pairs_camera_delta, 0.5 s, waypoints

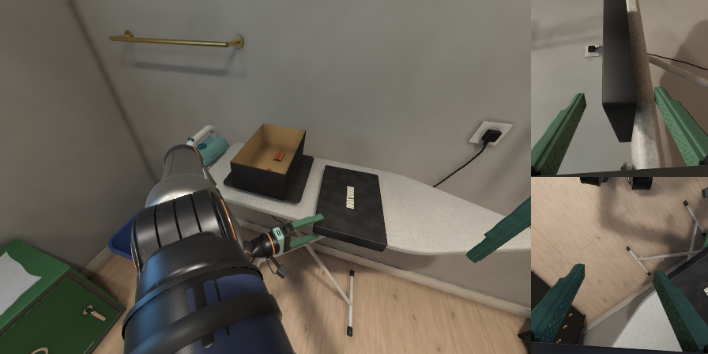R 263 111 193, 0 76 65, -42 -59 69, 80. L 154 153 603, 93 -24 28, 1 78 63, 80. Camera 1402, 0 -76 -64

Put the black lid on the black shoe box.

R: position x=+0 y=+0 z=+0 | L: position x=+0 y=+1 z=+0 rotation rx=+0.2 ry=+0.7 rz=+0.1 grip=-40
